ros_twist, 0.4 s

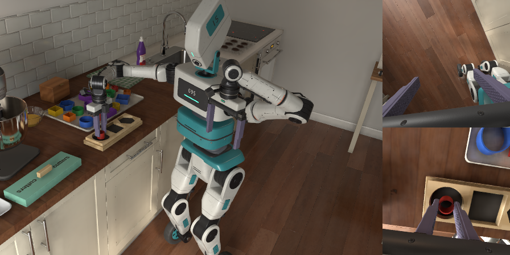R 459 -283 58, 0 0 -100, -94 -34 0, 35. L 320 361 311, 0 0 -100, 0 -100 0, 128. Base. Camera 1234 1130 1017, -61 -62 -50, -74 66 8

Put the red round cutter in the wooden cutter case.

right_twist: {linear: {x: 0.000, y: 0.000, z: -0.014}, angular: {x: 0.00, y: 0.00, z: 0.00}}
right_gripper: {position: 0.026}
left_twist: {linear: {x: 0.000, y: 0.000, z: 0.000}, angular: {x: 0.00, y: 0.00, z: 0.00}}
left_gripper: {position: 0.128}
cmd_vel: {linear: {x: 0.000, y: 0.000}, angular: {z: 0.000}}
